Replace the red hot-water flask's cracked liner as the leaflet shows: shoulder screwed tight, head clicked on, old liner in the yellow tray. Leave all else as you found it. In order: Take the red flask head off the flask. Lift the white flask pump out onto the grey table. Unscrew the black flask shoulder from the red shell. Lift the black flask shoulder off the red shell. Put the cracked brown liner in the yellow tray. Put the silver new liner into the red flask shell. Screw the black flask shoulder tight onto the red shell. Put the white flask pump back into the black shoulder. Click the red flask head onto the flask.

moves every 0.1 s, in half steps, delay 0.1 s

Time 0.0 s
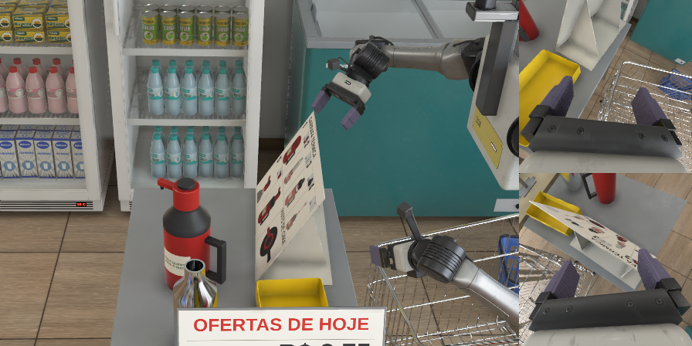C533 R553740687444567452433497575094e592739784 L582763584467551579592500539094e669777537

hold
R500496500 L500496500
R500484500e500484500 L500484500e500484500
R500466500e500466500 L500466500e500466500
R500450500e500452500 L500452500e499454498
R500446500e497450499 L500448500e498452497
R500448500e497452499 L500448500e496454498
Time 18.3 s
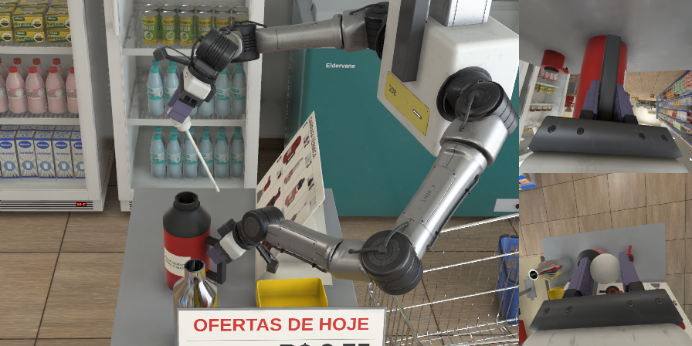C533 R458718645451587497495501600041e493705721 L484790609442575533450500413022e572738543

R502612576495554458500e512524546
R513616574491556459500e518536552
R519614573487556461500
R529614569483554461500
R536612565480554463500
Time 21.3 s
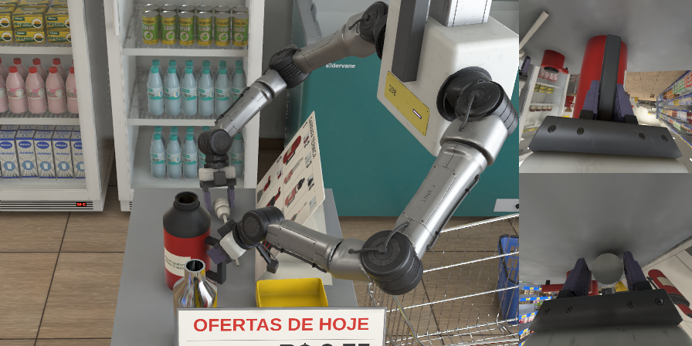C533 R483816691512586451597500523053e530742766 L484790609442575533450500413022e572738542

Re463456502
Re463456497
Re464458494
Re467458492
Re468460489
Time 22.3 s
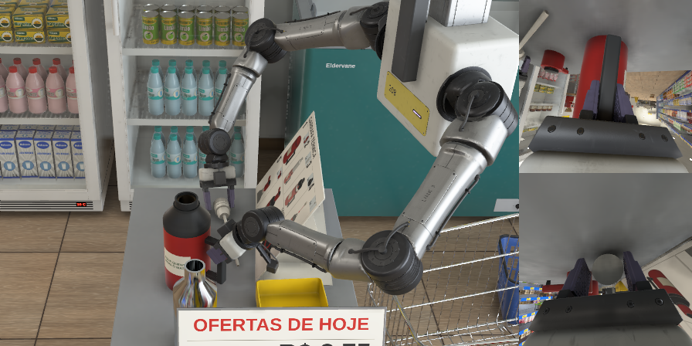C533 R483816691511586451597500523053e513720763 L484790609442574533450500413022e572738542

Re474470476
Re475468475
Re473468472
Re476472473
Re480476475
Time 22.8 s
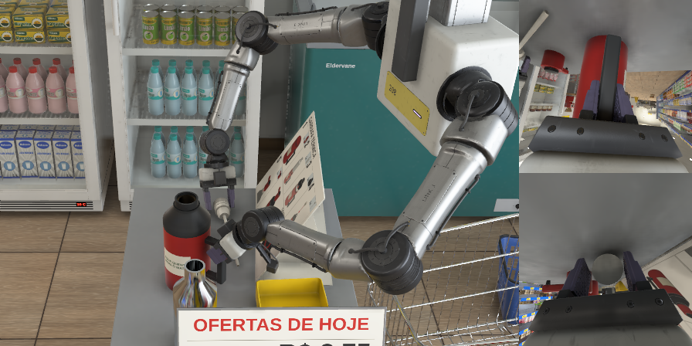C533 R483816691512586451597500523053e505711755 L484790609442575533450500413022e572738542

Re483478476
Re481480474
hold
hold
hold
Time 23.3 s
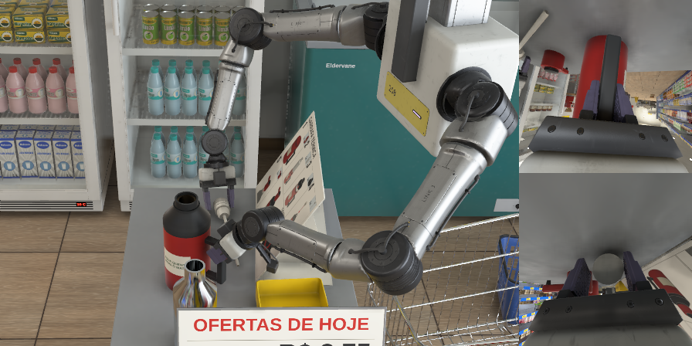C533 R483816691512586451597500523053e502707751 L484790609442574533450500413022e572739542

hold
R497480511
R494456525
R486430539500504500500e514446550
R482416539502508499518e522442559
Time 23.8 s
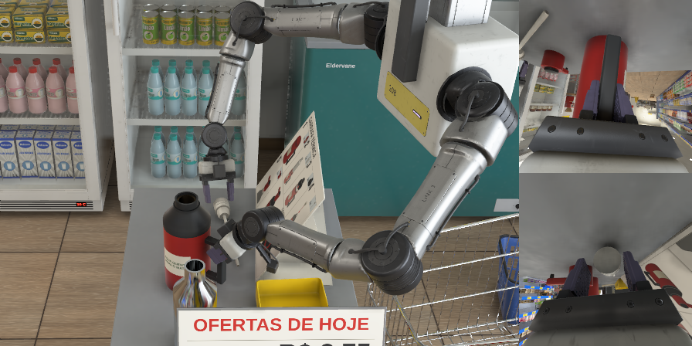C533 R482810694511586451597500523053e502703753 L484790609442574533450500413022e572738542

R469410522504524500500e520438547
R457412499507540500500e507432519 Le501498502
R452428480507546500500e492436491 Le499500503
R454442475506546499500e488448481
R454448472506546499500e488454477
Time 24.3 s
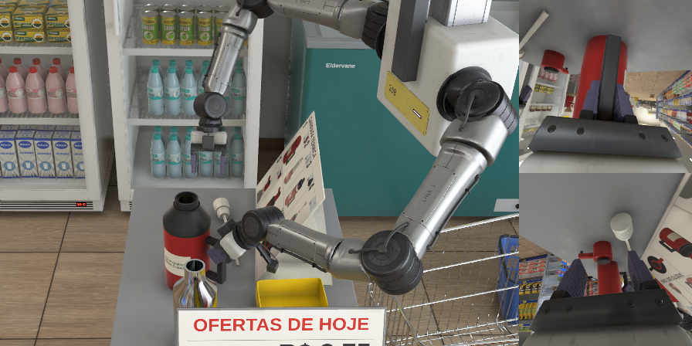C533 R473789696498589454600500495070e505687761 L484790609442574533450500413022e572738543

R455448474506548499500e490458476
R454446472508550497500e490462476
R454444472508552497500e492468479
R447436467509558495500e492474479
R440428464509566495500e492486479
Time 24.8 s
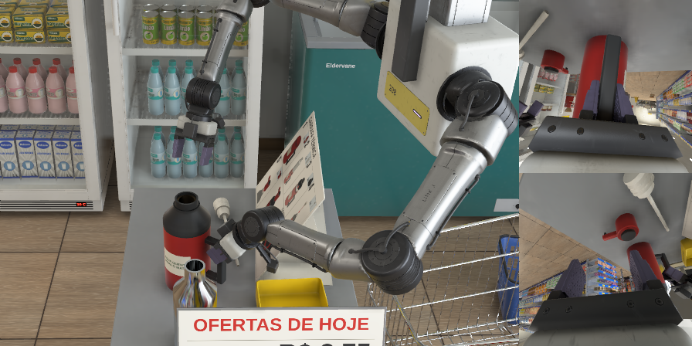C533 R460774688480592466586500449071e502676755 L484790609442574533450500413022e572738543

R438422461507570493500e491500482
R441424459507572493500e487512475
R448428457506572491500e482516464
R452432457505572490500e479508452
R461438456503572489500
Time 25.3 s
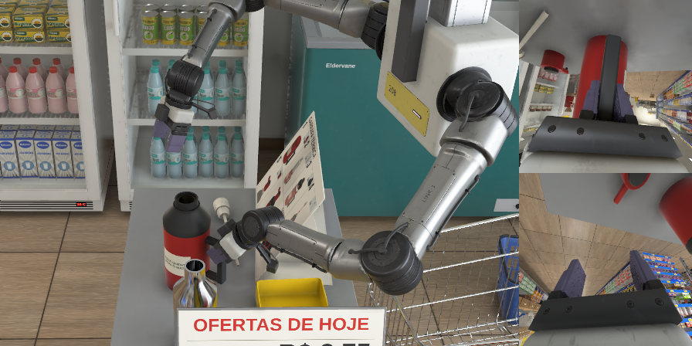C533 R447756679472595486545500411071e499677749 L484790609442574533450500413022e572739543

R468444452503570489500
R476452446503570489500
R484456444501570490500
R495464439498570489500e487482419
R503472437496570490500e490486419
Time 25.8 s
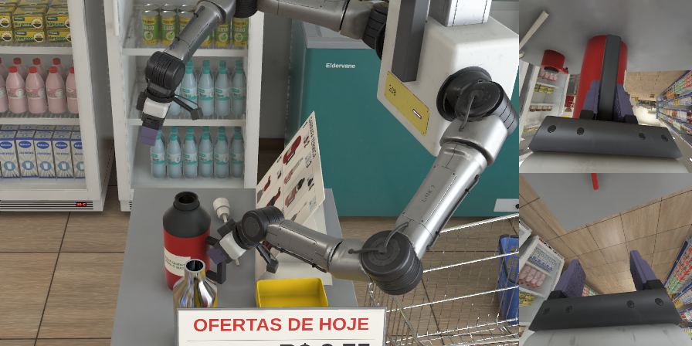C533 R441743666479598504484500401071e494674731 L484790609442574533450500413022e572739543

R515480432496572490500e493492420
R524490429495572491500e495502428
R537500423493570493500e497504431
R548510418492570491500e500506436
R557516413490570492500e503508440
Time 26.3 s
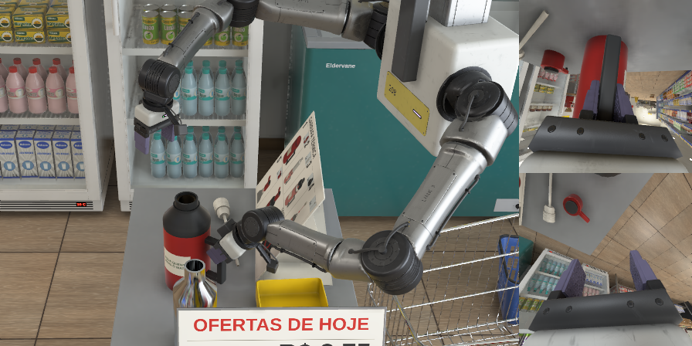C533 R448741645493599508424500435071e493673708 L484790609442574533450500413022e572738543

R563520412490570495500e504508441
R563522412491570496500
R561524415491568496500
R552530428491558496500
R539540445493544500500
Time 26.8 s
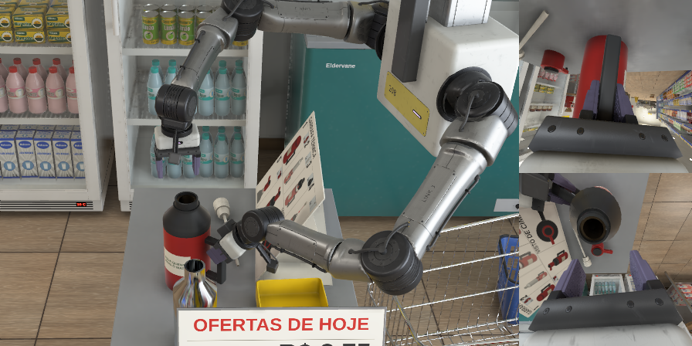C533 R464746624500600502401500488071e494676694 L484790609442574533450500413022e572739543

R522554467496526500500
R509562485497512499492e502532480
R503558498
R502542499498500501460
R498522501498500501460
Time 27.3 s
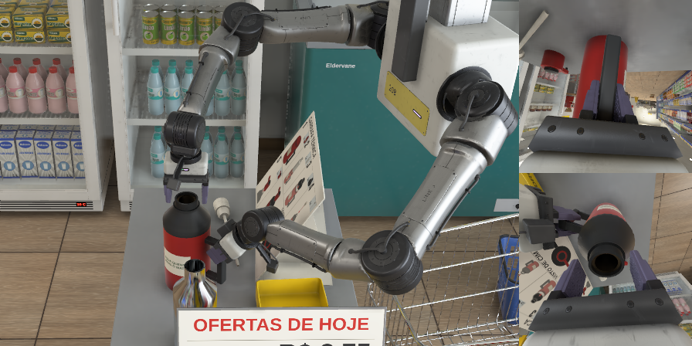C533 R467759619501600500400501501068e494682690 L484790609442574533450500413022e572738543

R498506501500500500460
R500500500500500500460
R503500501500498500490
R501500502500498500490
R500500500500500500490
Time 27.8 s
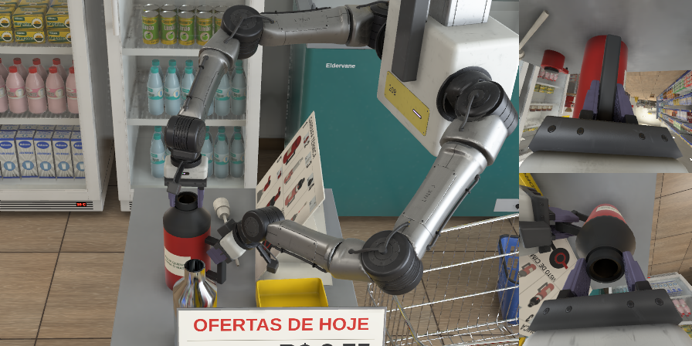C533 R467761619500600500400500500052e494684690 L484790609442574533450500413022e572739543

L499500498
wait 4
R500504500
R500508500500496500500
R501508502500476500500
R503508501500450500500
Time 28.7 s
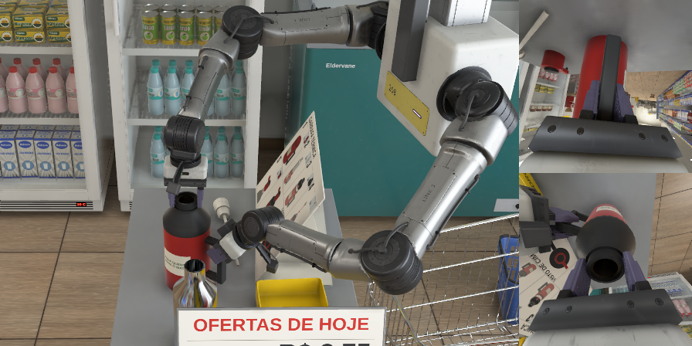C533 R466761619500600500400500500052e494684690 L484790609442575533450500413022e572738542

R503508501500420500500e499508498
R503508501500396500500
R503506501500382500500
R503506501500382500500
R503506501500386500500e498506501
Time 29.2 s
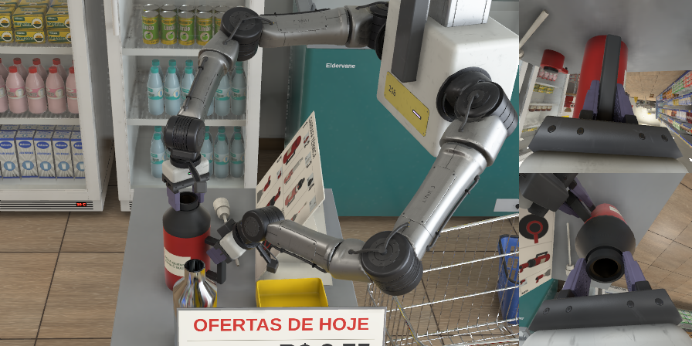C533 R466761619500600500423500436052e494686691 L484790609442574533450500413022e572739542

R503504501501386502500
R503504501501384502500
R503504501501384502500
R500504500500386500500e500508504
R500502500500386500500
